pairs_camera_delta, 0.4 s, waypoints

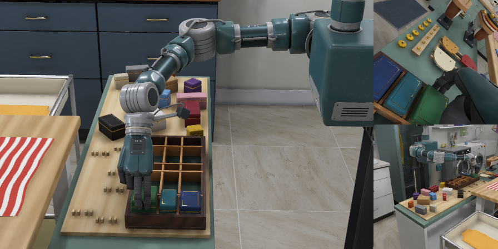R -98 161 1328, -2 88 48, -1 48 -88, 62, tips 15 7 124, 24 84 126, 6 84 125, -10 43 56, -22 42 51. Base. Camera 1647, 1 -88 -47

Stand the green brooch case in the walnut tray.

position x=+0 y=+7 z=+4 rotation rx=+0.0 ry=+0.0 rz=+0.1 grip=-14 thumb thumb_x=+0 thumb_y=+15 thumb_z=+0 index index_x=-1 index_y=-7 index_z=+0 middle middle_x=+0 middle_y=-7 middle_z=-1 ring ring_x=+0 ring_y=+0 ring_z=+0 little little_x=+1 little_y=+0 little_z=+1 | base forward=+0 left=+0 turn_left=+0.0
